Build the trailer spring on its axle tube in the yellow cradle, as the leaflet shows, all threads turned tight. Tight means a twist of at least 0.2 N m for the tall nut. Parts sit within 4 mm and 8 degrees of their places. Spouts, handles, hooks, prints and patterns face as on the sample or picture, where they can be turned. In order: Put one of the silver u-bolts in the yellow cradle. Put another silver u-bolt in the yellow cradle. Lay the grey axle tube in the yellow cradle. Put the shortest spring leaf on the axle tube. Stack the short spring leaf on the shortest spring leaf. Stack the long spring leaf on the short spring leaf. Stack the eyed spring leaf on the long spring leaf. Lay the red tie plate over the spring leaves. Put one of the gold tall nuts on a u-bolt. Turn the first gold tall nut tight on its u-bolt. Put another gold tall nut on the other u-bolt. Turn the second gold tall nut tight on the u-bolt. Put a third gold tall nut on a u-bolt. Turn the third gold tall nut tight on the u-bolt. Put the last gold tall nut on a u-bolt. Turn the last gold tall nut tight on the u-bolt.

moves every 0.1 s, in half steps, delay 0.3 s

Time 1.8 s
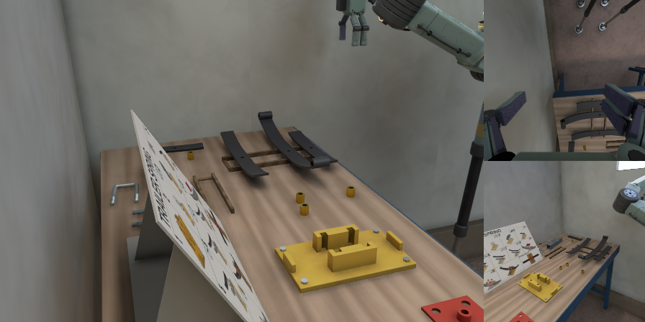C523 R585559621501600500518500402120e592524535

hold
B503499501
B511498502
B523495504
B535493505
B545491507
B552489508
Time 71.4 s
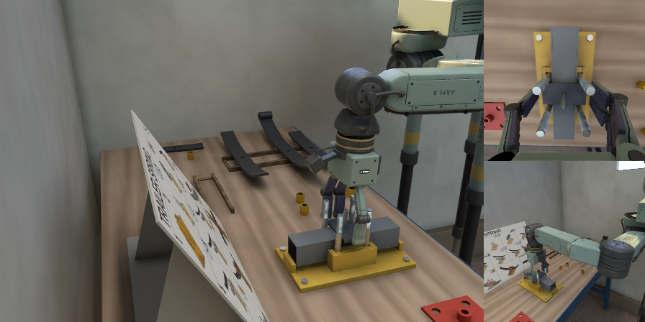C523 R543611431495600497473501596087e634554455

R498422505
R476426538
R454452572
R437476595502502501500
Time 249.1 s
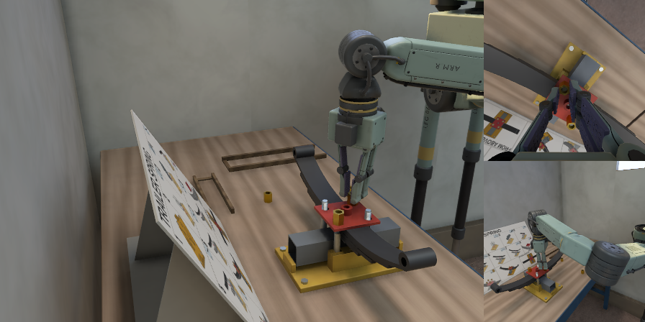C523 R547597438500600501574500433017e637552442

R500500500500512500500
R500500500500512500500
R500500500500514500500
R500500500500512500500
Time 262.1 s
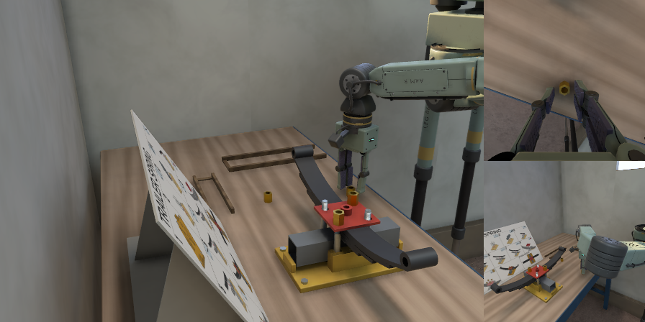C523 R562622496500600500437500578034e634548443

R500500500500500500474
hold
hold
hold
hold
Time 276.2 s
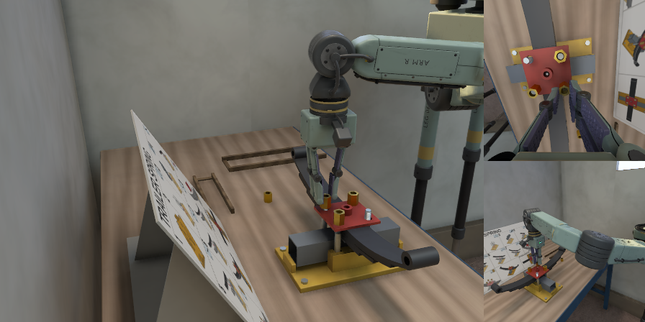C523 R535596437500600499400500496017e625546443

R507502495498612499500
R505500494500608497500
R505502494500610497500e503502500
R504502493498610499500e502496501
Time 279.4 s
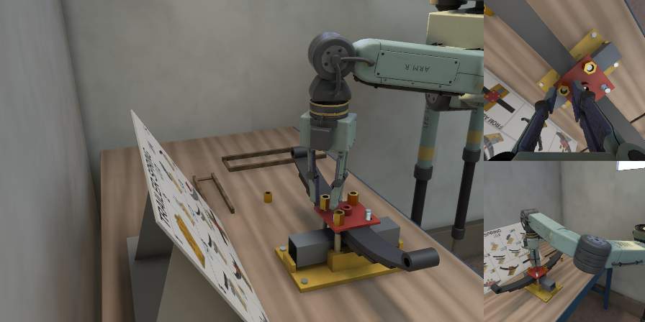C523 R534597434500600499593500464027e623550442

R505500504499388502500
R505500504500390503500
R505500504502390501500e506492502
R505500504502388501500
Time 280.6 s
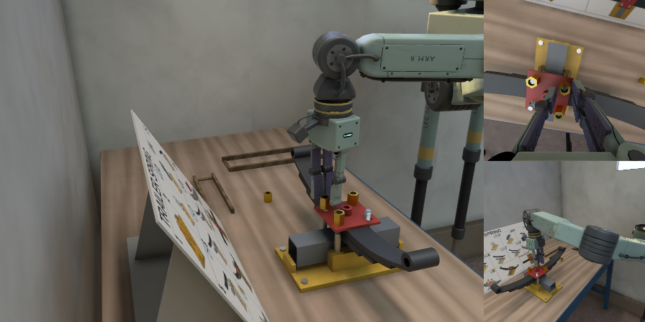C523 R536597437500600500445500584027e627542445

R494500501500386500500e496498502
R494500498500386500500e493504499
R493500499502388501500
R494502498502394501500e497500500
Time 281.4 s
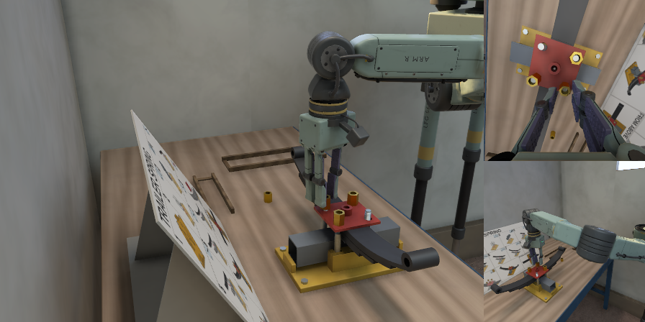C523 R534597437500600500420500439027e624542445

hold
hold
hold
hold
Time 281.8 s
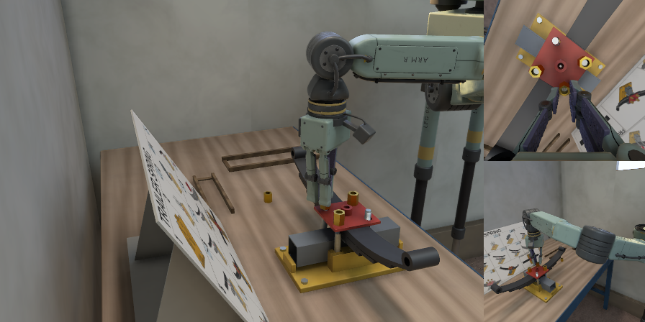C523 R534597437500600500436500423017e624543445

hold
hold
hold
R502500501500546500500
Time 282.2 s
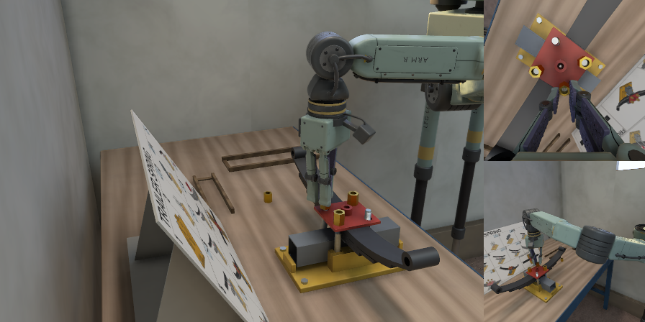C523 R534597437500600500435500424017e624543445

R505500504500592500500
R506500502498608499500
R506500502498608499500
R506500499500610500500
R507500498498610499500e502528491
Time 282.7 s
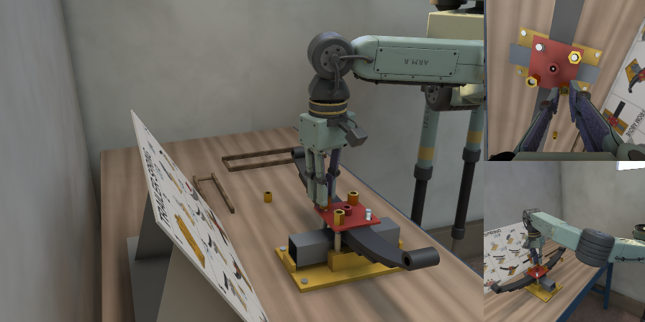C523 R534597437500600500409500458017e624545444

R507500498498610499500
R507498498498608499500
R505498497500612497500
R505498494500610497500e503502500
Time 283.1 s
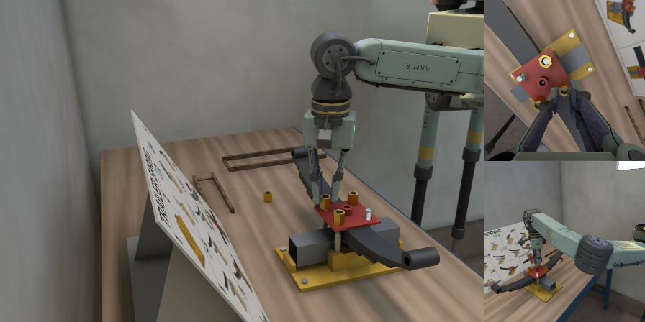C523 R535597437500600499407500537017e625550442

R505498494498610499500e503490503
R504498493498610499500e504498501
R502498494498608499500
R501498493498610499500e500498500
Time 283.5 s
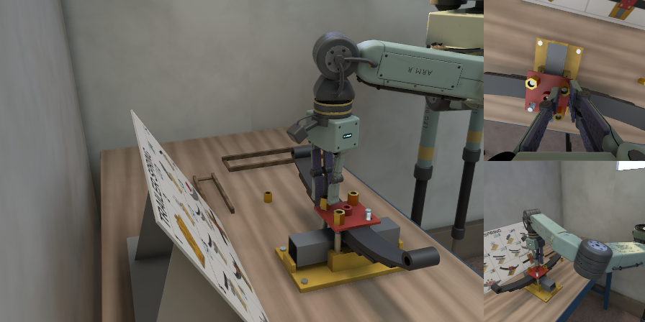C523 R536597436500600500465500594017e625553441

R501498493498612499500e500488503
R499498494498610499500
R498498493498612499500
R497500495498610499500e499496502
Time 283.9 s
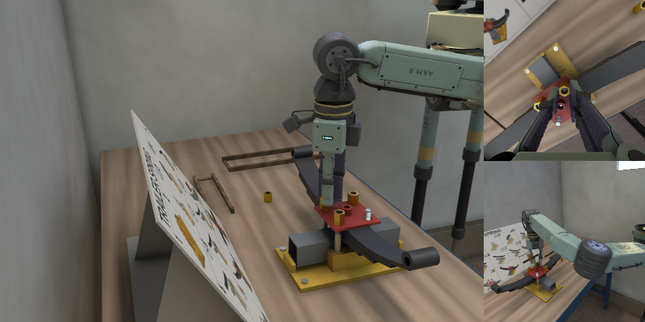C523 R536597435500600500544500590017e625554441

R497500495497610500500e500486503
R497498497497612500500
R496500499498610499500
R496500499498610499500e497504500
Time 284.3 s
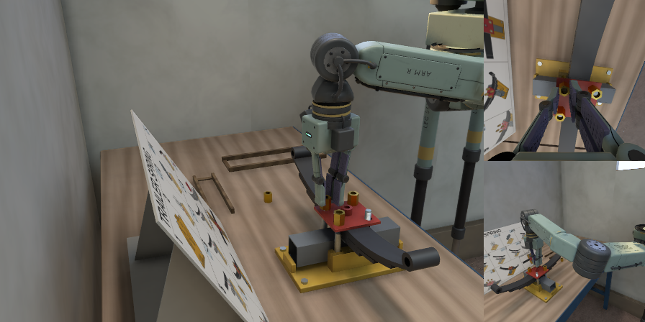C523 R535597434500600500596500528017e624554441

R497500500500608500500e502486504
R496500502498608499500
R497498503498596499500
R499498502500578500500
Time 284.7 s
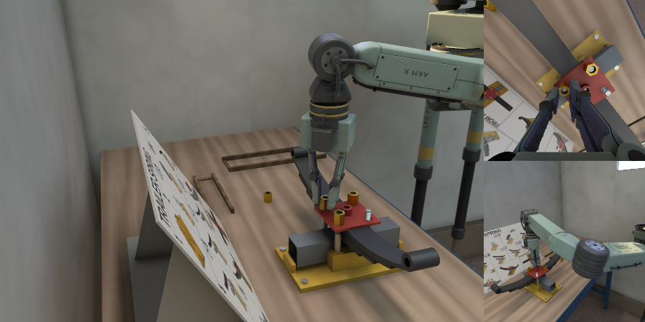C523 R534597435500600500586500449017e623554441

R499498502498548499500
R500498500497522500510
hold
R500500500500502500500
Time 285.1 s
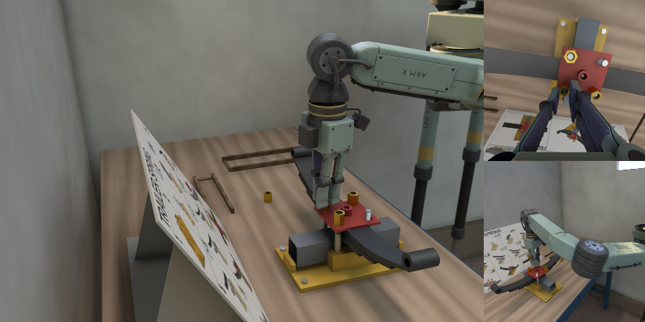C523 R534597435500600500538500407017e622554441

hold
R500500500500492500500
R501500498500452500500
R503500497500412500500
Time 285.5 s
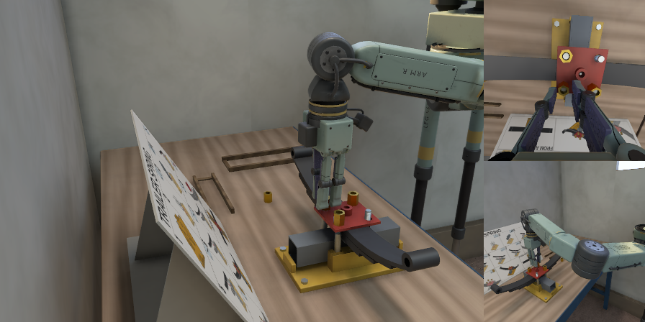C523 R534597435500600500533500405027e622555441

R504500495502394501500
R505500497502388501500
R505500497502388501500
R506500499500388500500
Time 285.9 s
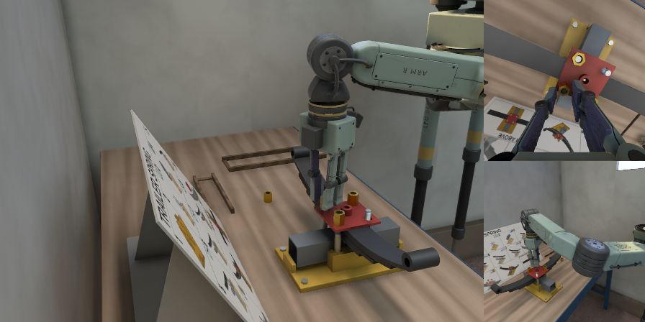C523 R534597435500600500570500428027e623553442

R506500499500386500500
R506500502502390501500
R506500502500388503500
R505500504500388500500e507468511
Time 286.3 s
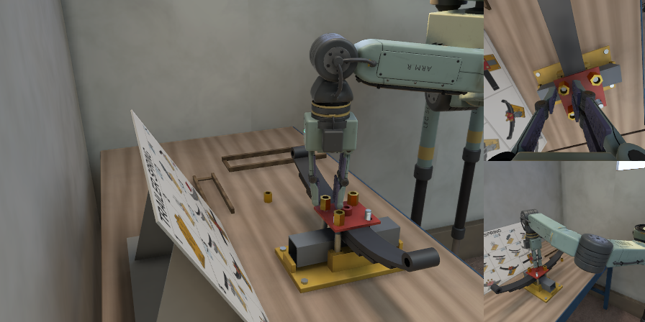C523 R535597434500600500600500504027e624549443

R503500503500390500500
R502500504502388501500e504498501
R503500505502388501500
R502500507502388501500e504504498
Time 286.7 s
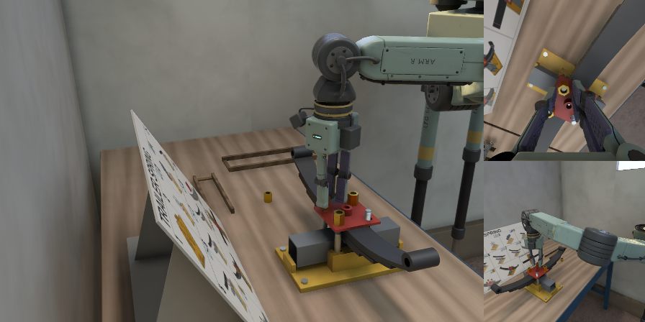C523 R536597435500600500564500577027e626544444

R499498507499388502500e501504498
R498500506500388500500
R496500505502388501500e496502499
R496498505502388501500e497504497
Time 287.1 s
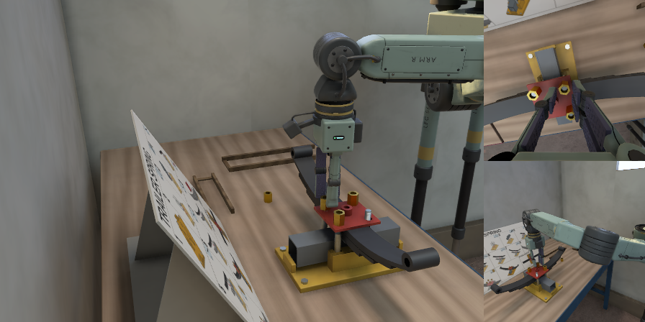C523 R537597436500600500485500599027e627543445

R496502502502388501500e497498500
R494500501500388500500e496504499
R494500501500386500500
R494500501500388500500e494502501
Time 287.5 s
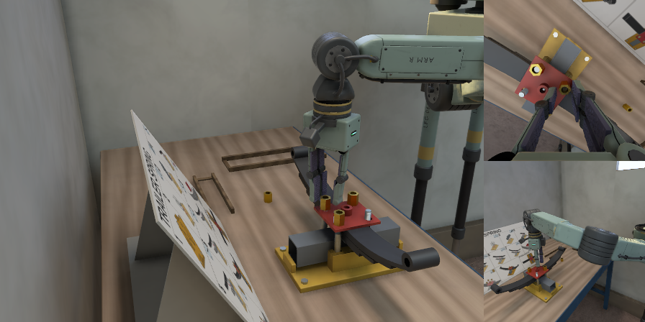C523 R536597437500600500417500556027e626543445

R494498501500390500500e494508498
R494500498502392501500
R497500497500412503500
R498500499500438500482
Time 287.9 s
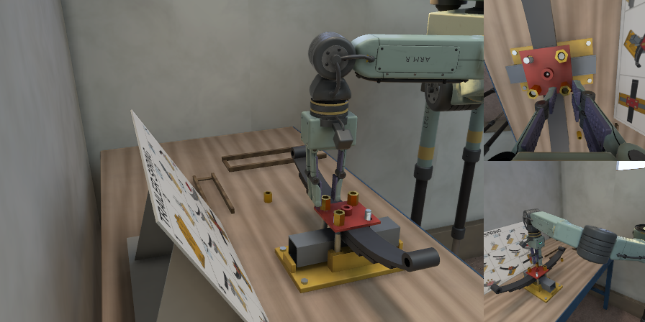C523 R535597437500600500403500475027e625543445

R498500499500466500500
R497500500500488500500
R500500500
hold
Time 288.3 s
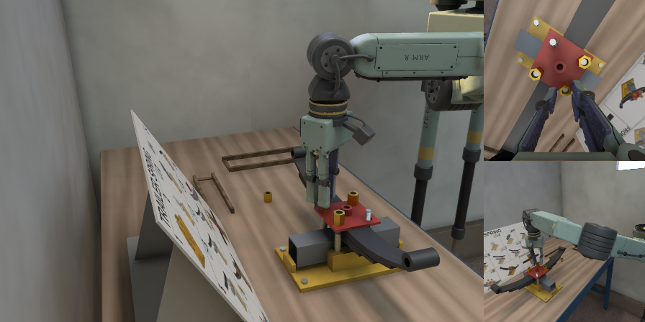C523 R534597437500600500433500426023e624541446

hold
hold
hold
hold
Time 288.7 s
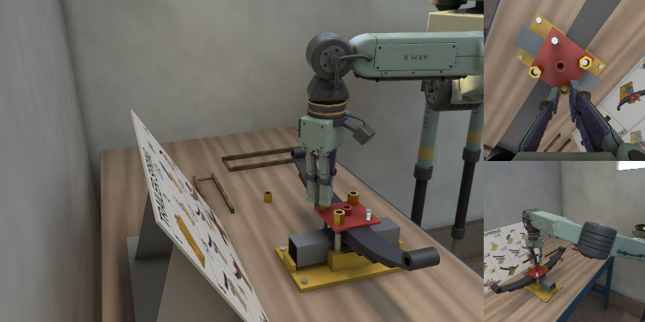C523 R534597437500600500435500424017e624540446

hold
R503500503500546500500
R505500504500592500500
R506500502498608499500
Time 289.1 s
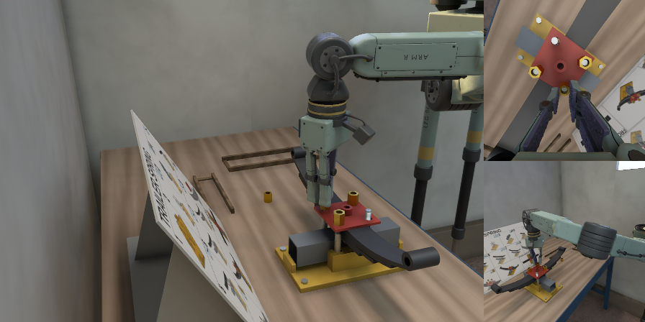C523 R534597437500600500435500424016e624540446

R507500501498610499500
R506500499500610500500
R507500498500612500500
R507500498498610499500e502528491
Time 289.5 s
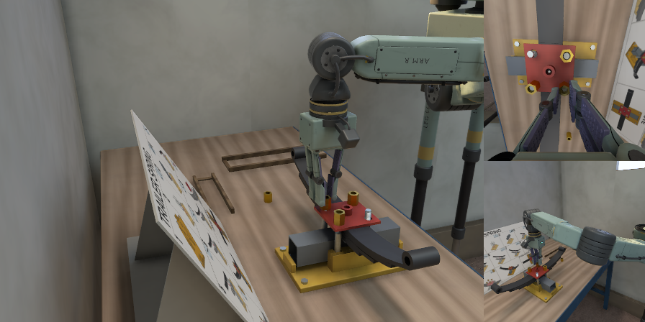C523 R535597437500600499402500478016e625544444

R505500497498610499500
R505500497498612499500
R505500494498610499500
R504500493498612499500
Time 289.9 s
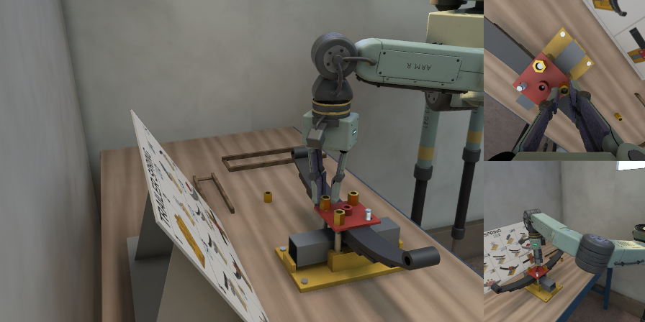C523 R536597437500600499419500559016e625549443

R502500494498606499500e502496501
R502500494498594499500
R502500494498580499500
R501500496498550499500
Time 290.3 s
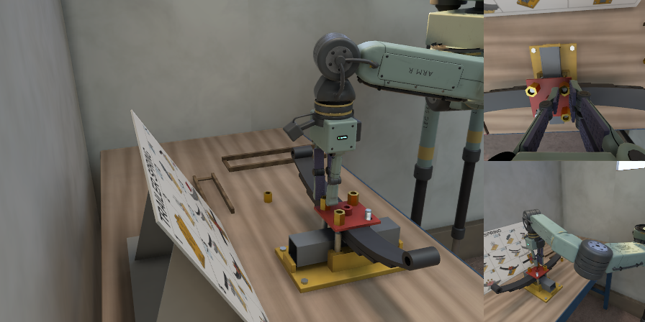C523 R536597436500600500487500599016e625554441

R501500498500522500510
R501500498
hold
hold
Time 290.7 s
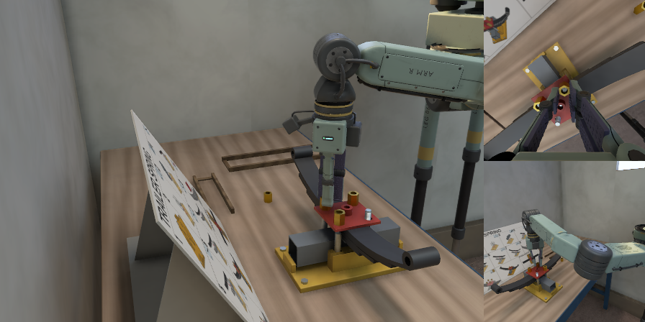C523 R536597435500600500536500593016e625554441

R500500500500492500500
R500500503500454500500
R501500506500412500500
R499500507500394500500
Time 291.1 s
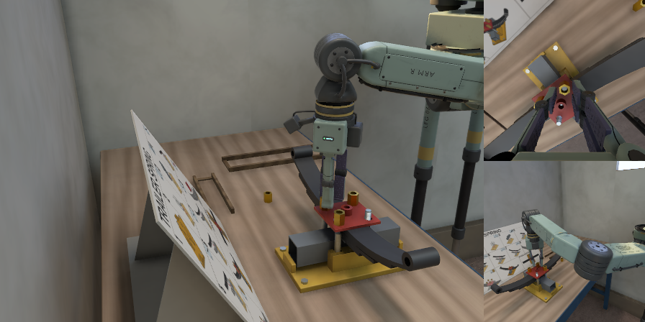C523 R537597435500600500536500593027e625554441

R498500506500388500500
R499500504502386501500
R496500505500386503500
R497500503500390500500
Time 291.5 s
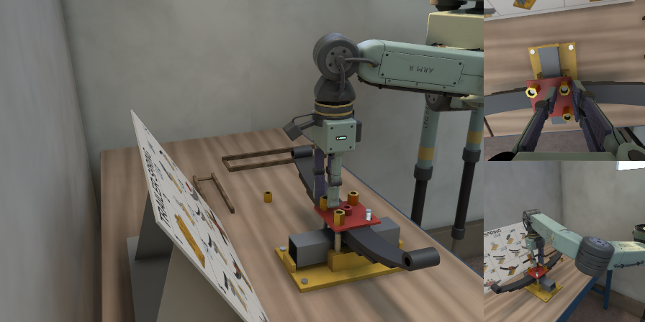C523 R537597436500600500484500599027e626551442

R495498503502388501500
R494498501502388501500
R494500501500390500500e496496502
R494500501500390500500
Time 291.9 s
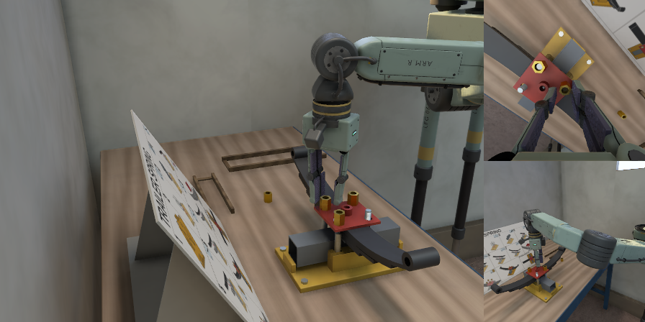C523 R536597437500600500410500544027e626546444

R494502498502388501500e496494502
R494498498500388503500e497506497
R495500496500392500500
R497502497500414500500
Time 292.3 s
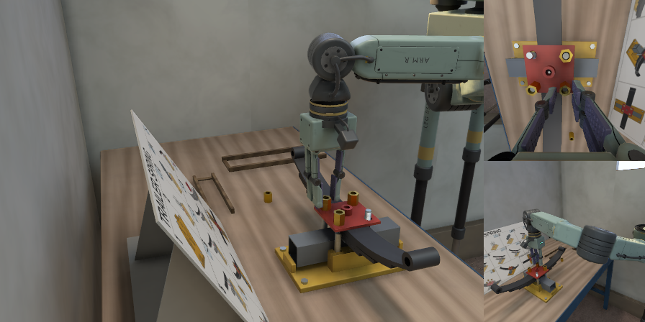C523 R535597437500600500407500463027e625543445

R498500499500436500483
R501498498500464500500
hold
hold
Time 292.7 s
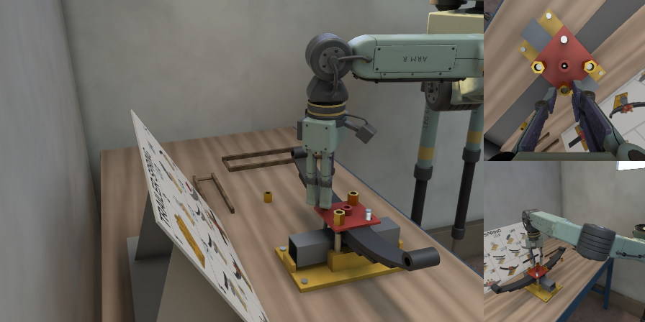C523 R534597437500600500454500411027e624541445

hold
hold
hold
hold
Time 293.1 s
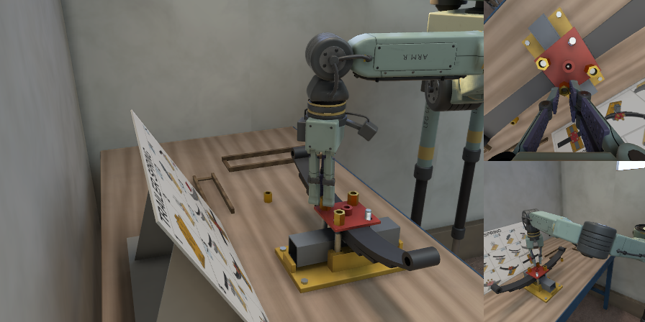C523 R534597436500600500464500407017e624540446

hold
hold
R502500501500540500500e501518493
R502500504500582500500
R503500503500596500500
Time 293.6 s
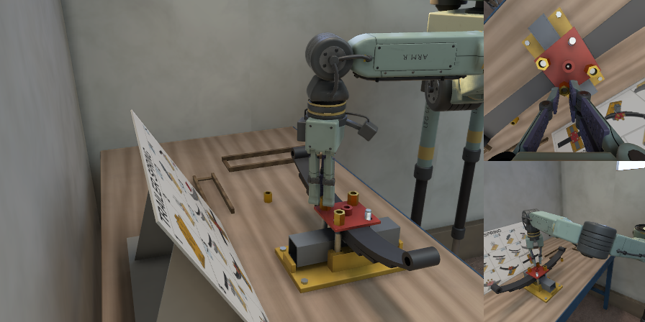C523 R534597436500600500463500407017e624540446

R503500503500596500500
R503500503500596500500
R506500502500598500500
R506500502500598500500
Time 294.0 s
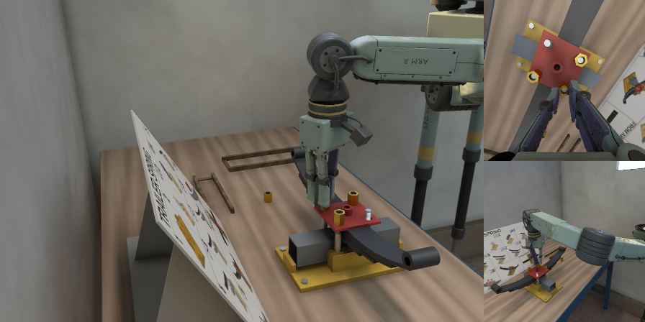C523 R534597437500600500419500441017e624544444

R506500499500596500500
R506500499500588500500
R506500499500576500500
R504500498500564500500
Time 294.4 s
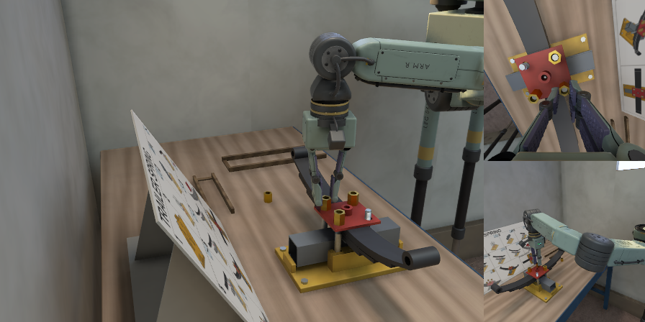C523 R535597437500600499401500510017e625548443

R504500498500552500500
R503500500500540500500
R503500500500536500500
R503500500500534500500
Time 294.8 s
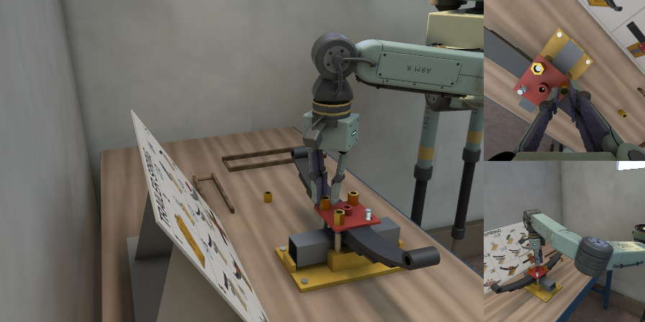C523 R536597437500600500420500559017e625551442

R504500498500532500500
R504500498498532499500
R504500498498532499500
R504500498500532497500
